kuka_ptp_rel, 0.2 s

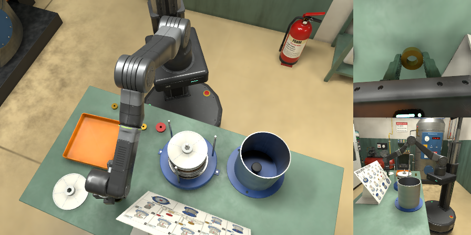R joints 27 67 51 0 62 -15, 629 -361 45, 0 1 -100, 21 98 1, 40. Torso joints 466. Base. Camera 917 -111 1170, -45 4 -89, 20 98 -6

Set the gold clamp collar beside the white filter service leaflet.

PTP_REL {A1 0.17, A2 1.48, A3 -0.48, A4 -0.01, A5 -1.01, A6 -0.17}
GRIP(26.2)
